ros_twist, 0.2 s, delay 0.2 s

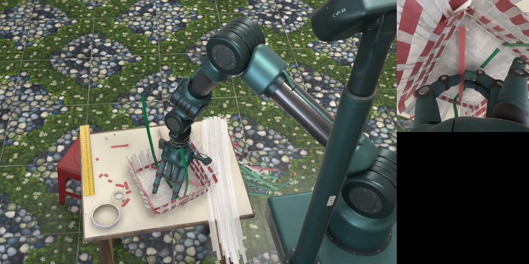R 399 410 21, -7 5 -100, -80 59 9, 5, tips 0 -15 129, 35 96 135, 12 9 132, -12 8 132, -35 91 138. Camera -636 563 1339, 67 -14 -73, -18 -98 2

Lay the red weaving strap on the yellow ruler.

twist: {linear: {x: -0.018, y: 0.036, z: 0.111}, angular: {x: 0.00, y: 0.00, z: 0.00}}
gripper: {position: 0.000}
thumb: {thumb_x: 0.000, thumb_y: 0.000, thumb_z: 0.000}
index: {index_x: 0.000, index_y: 0.000, index_z: 0.000}
middle: {middle_x: 0.000, middle_y: 0.000, middle_z: 0.000}
ring: {ring_x: 0.000, ring_y: 0.000, ring_z: 0.000}
little: {little_x: 0.000, little_y: 0.000, little_z: 0.000}
